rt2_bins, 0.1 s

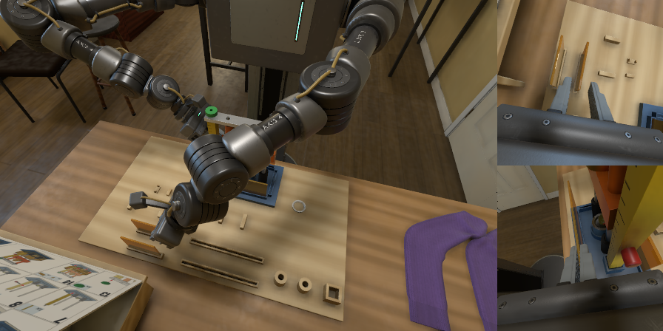R 364 -56 902, 0 78 -62, 100 0 0, 3. L 647 -115 893, 0 -57 -82, -100 0 0, 28. Base. Camera 829 128 1442, -59 -14 -80, -26 96 2

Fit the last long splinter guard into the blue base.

0 128 128 126 128 128 128 254 128 124 123 128 128 128 190 128 128 128
